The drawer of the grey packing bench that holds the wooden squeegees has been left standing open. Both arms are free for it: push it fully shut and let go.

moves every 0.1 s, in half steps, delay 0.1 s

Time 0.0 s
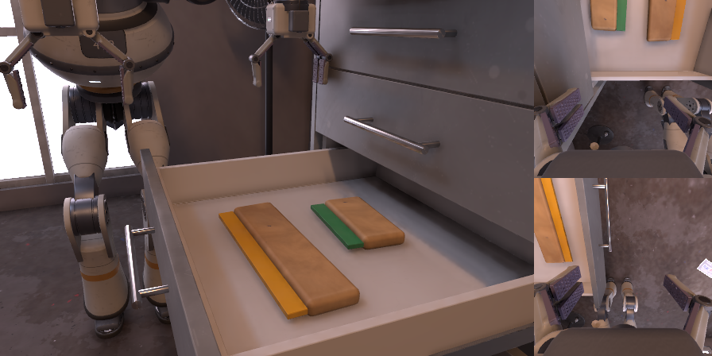C522 R435532388500600500406500465120e371456399 L510535457500600500406500465120e457436448

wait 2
R500502500 L500502500
Re503496500 Le507494496
R500502500e503490500 Le512488495
Re504486502 Le514484495
R500504500e506488500 Le516484497
Re506486500 L500502500e517482495
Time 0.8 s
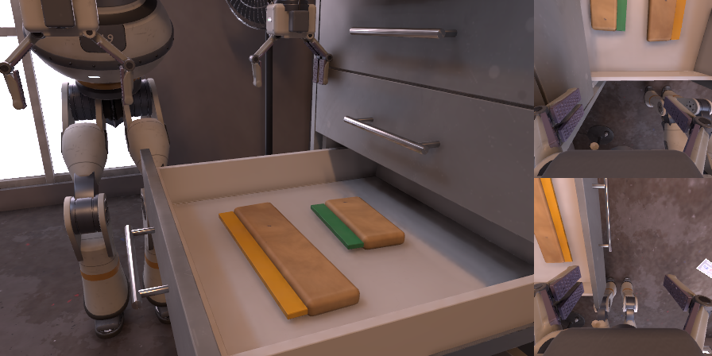C522 R435532388500600500406500465120e372455399 L510535457500600500406500465120e459434447

Re507484502 Le522480494
Re507482502 L499502501e523478496
R500502503e508480503 Le523478496
R499504501e510480505 Le523480496
Re510480508 Le524480497
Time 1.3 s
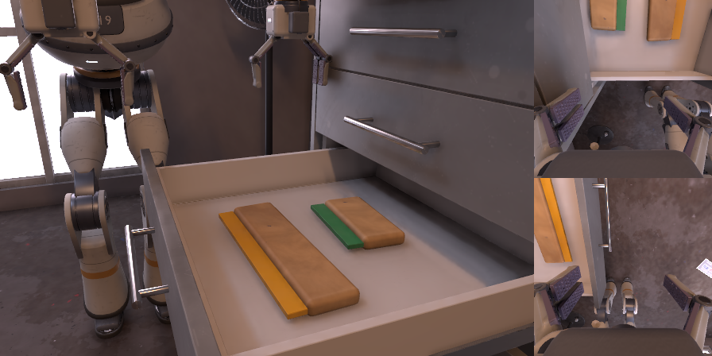C522 R435532388500600500406500465120e373450400 L510535457500600500406500465120e465429446

Re511482509 Le526480499
Re511482512 Le525480501
Re512482516 Le522482504
Re512484516 Le518484505
R500500500e510486518 Le515486508
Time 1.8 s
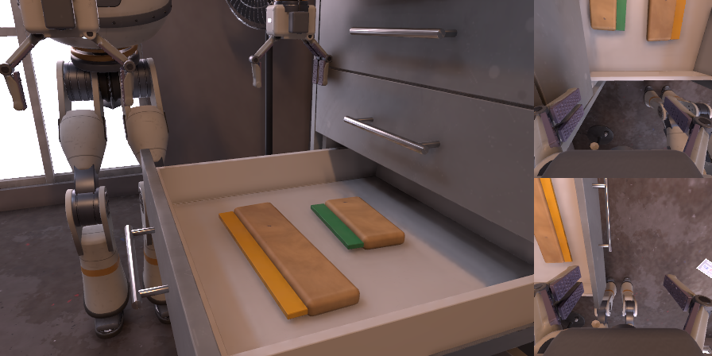C522 R435532388500600500406500465120e376445403 L510535457500600500406500465120e471424446

R499500501e509492519 Le511490509
R501494499e507490520 L501494499e507488510
Re508494517 Le504492510
R499500501e505498514 Le502496509
R501494499e501494510 L500496497
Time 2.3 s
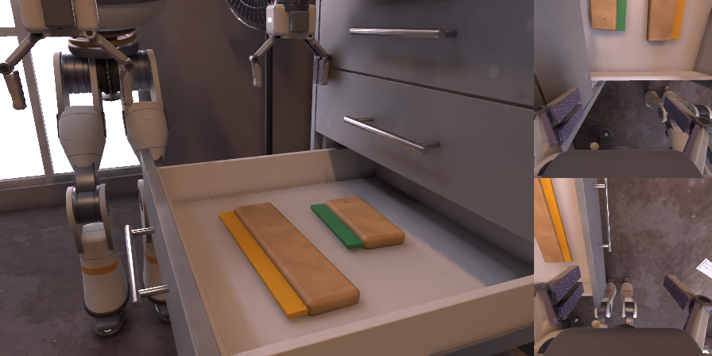C522 R435533388500600500406500465120e379443407 L510535457500600500406500465120e474421448

Re501494504
L499500501
R500496497
hold
hold
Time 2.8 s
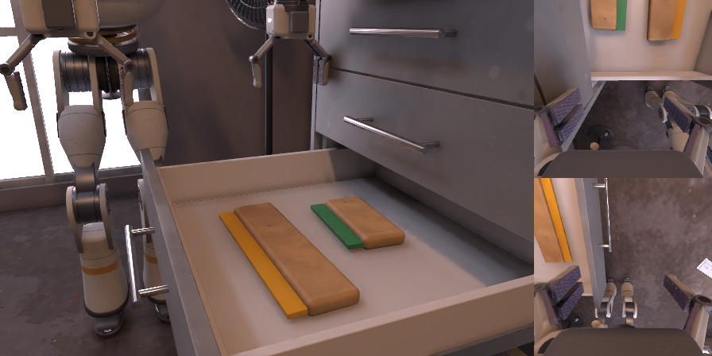C522 R435532388500600500406500465120e380443409 L510535457500600500406500465120e474421449

R497496497 L497500497500500500460
R482496492 L479502492499500499460
R460498485 L458506484500500497460e482488500
R436498477 L435510475500502494500e484476506
R421498469 L418512469502502493460e487470509
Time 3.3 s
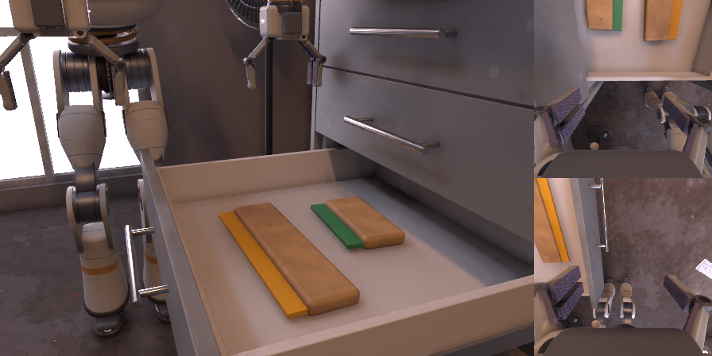C522 R431532387500600500406500465120e376442408 L506536455501600500406501465112e471420449

R411498464 L407510462500504492460e471476504
R407500465 L403508461500504492460e448488496
R410498465 L399508462502504490460e435498494
R418500469 L399508462501504489463
R432496472 L397508458501504489500
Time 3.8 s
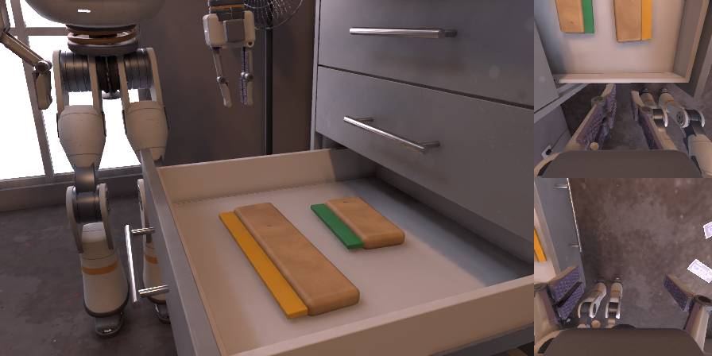C522 R411532379501600500406501465120e357439404 L484538447509600501406509467024e461416449

R451500482 L400510458502504487500e526512496
R475500490 L403510455502504487500e523530490
L400514455501504486500e502548485
L403518452501504486500e491564481
L406528453501506486500e481584479
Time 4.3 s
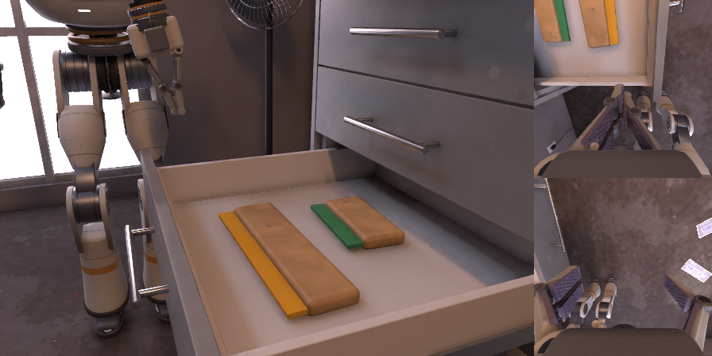C522 R398532374500600500406500465120e349438405 L455541435523597503407523471000e460422447

L413544451501506486500e473606482
L425556449499506484500e465620491
L449572455499506484500e464632502
R500500500 L471582462499506484500e465634515
L496582474498506486500e475618526
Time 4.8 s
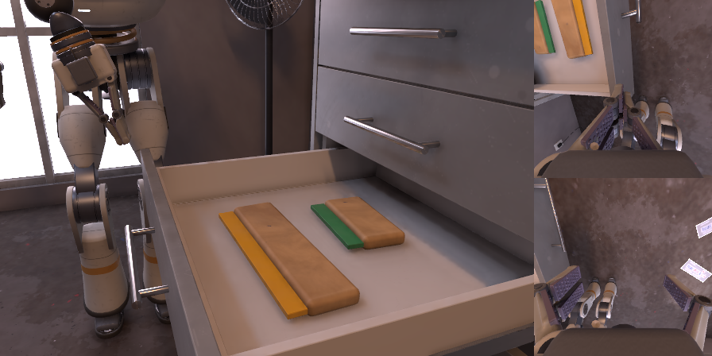C522 R398532374500600500406500465120e350438404 L435554423536593504410536476000e453450444

L516572485498506489500e486594529
L533554495498506489500e501564526
L544536504499506490500e518540514
L552518513499504490500e532520506
L558506520501500489500e535506500
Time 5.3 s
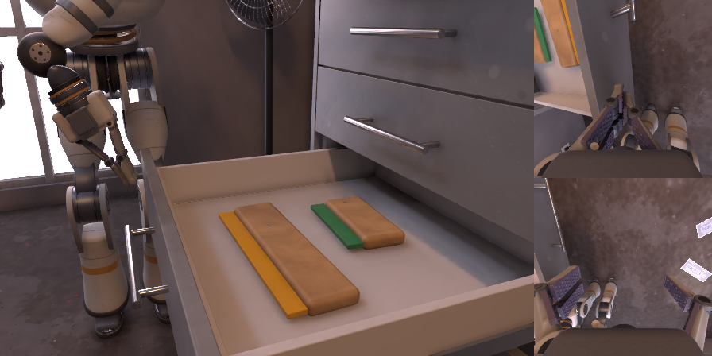C522 R398532374500600500406500465120e349438404 L438569420546589505414546479000e450473450

L578504527502496482500e537500499
L590504532504494480500e540498499
L599504535505494479500e542500502
L606502537505494479500e542500505
L607502538506494476500e542502505
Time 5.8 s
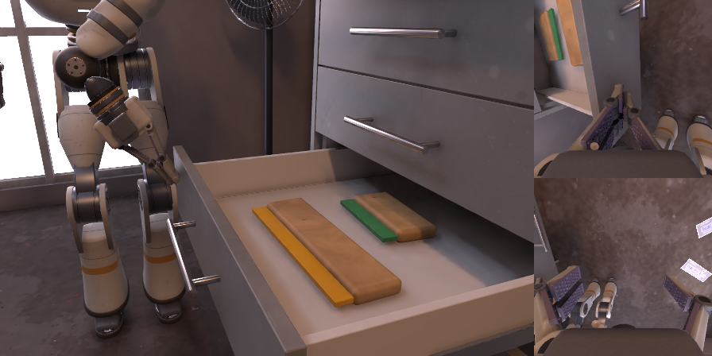C522 R398532374500600500406500465120e349438404 L457571427558581508422558478000e460474450

L607502538506494476500e539506508
L607502538507494478500e532506506
L606500537507494478500
L606500537506494476500
L606502537504492478500
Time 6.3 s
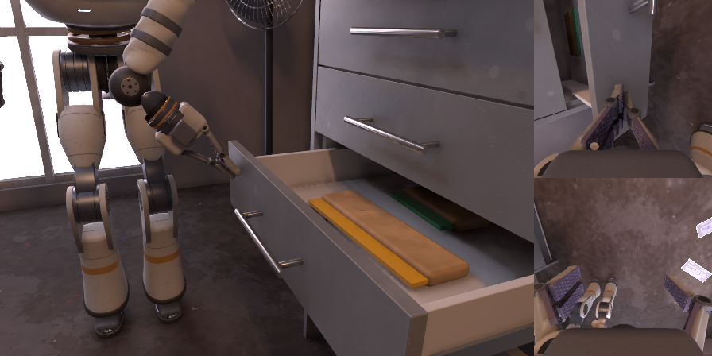C522 R398532374500600500406500465120e350438404 L484571437572568515436573477000e469475451

L606502537505492479500
L603502537505494479500e531526523
L596502535505494479500e528528526
L589502533505496482500e524528524
L576502528504496486500e523518520
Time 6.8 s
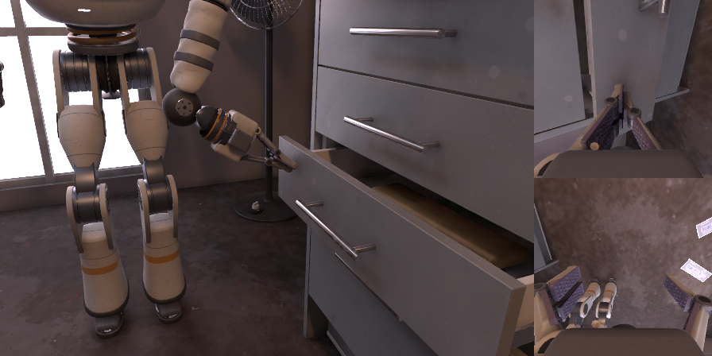C522 R398532374500600500406500465120e350438405 L510572446582552523453585476000e477480456

L565500525502498490500
L551500518
L542500516
L528500510
L517502507
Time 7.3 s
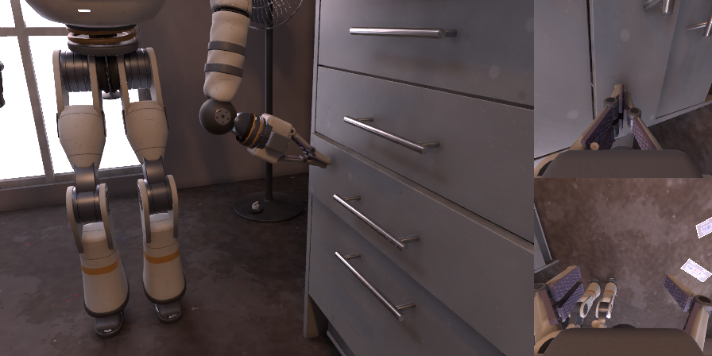C522 R398532374500600500406500465120e349438404 L527572452586545526460589477000e482483460

L507500502
L504500502
hold
hold
L483500493
L458498484500500500540
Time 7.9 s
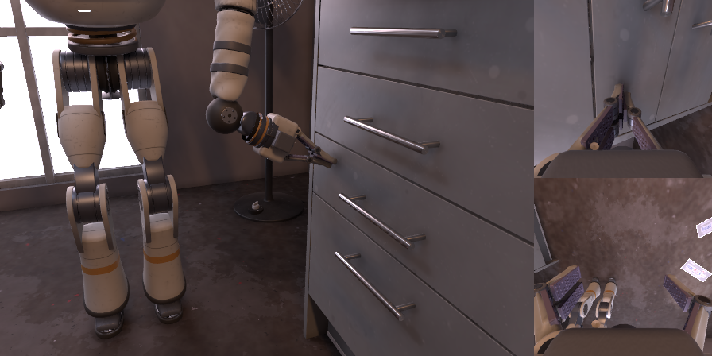C522 R398532374500600500406500465120e349438404 L529572453585546526460589477000e484482460

L429492475500500500540
L418486469500500500540
L419482470500500500540e463494485
L426480472500500500540e467494487
L440480478500500500540e472492487
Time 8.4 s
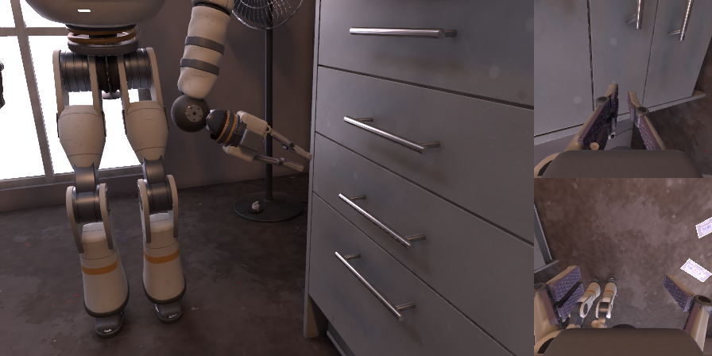C522 R398532374500600500406500465120e350438404 L512570447585546525459588477028e475481456

L454482482500500500540
L475488490500500500540
L493496498501500499540
hold
L500500500500500500500
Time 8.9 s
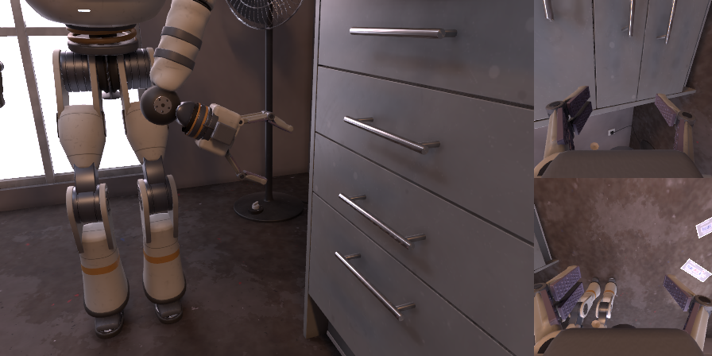C522 R398532374500600500406500465120e350438404 L502566443585546525459589477107e470480454

L500500500
hold
hold
hold
hold
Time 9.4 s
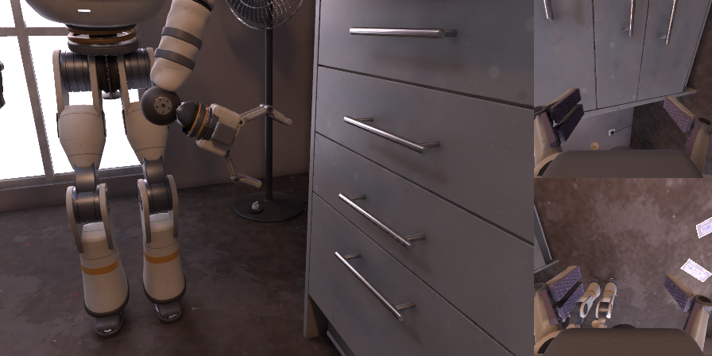C522 R398532374500600500406500465120e350438404 L502566443585546525459589477120e470480454

hold
hold
hold
hold
hold
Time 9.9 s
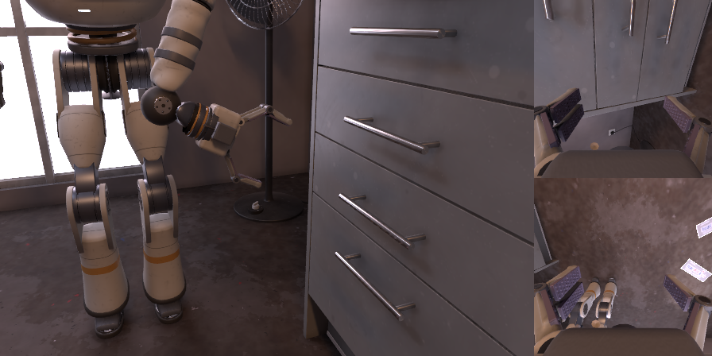C522 R398532374500600500406500465120e350438404 L502566443585546525459589477120e470480454

done
